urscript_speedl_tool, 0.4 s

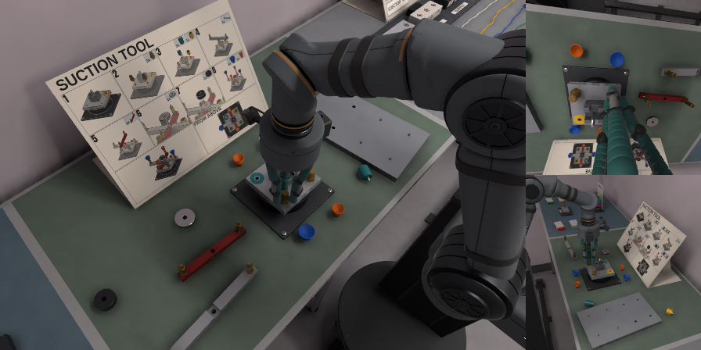R 46 589 371, 0 100 0, 3 0 -100, 22. Camera 675, 0 82 58, 100 0 0

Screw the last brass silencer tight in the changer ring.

speedl(in_tool([0.000, 0.000, 0.000, 0.00, 0.01, -2.11]), a=5)
rq_move(212)
